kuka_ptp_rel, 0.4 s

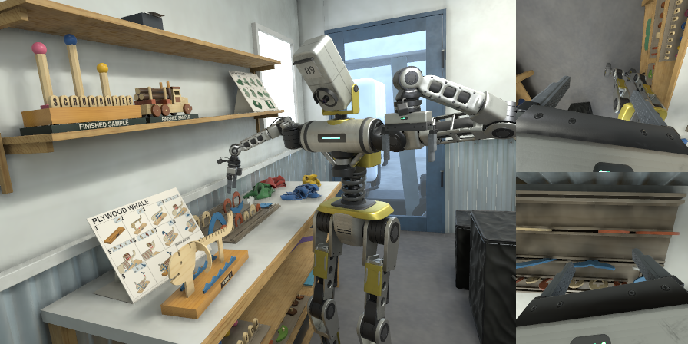R joints 80 138 -104 93 -85 58 9, 35 -680 156, 11 -16 -98, -82 -57 0, 104. L joints 163 85 -124 130 -58 115 -129, 249 328 391, 0 0 -100, 0 -100 0, 110. Torso joints 475. Base. Camera 1206 692 553, -70 -69 -18, -69 72 -9

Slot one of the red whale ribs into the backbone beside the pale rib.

R: PTP_REL {A1 4.81, A2 -3.43, A3 -4.39, A4 -21.61, A5 6.54, A6 1.11, A7 -10.24}
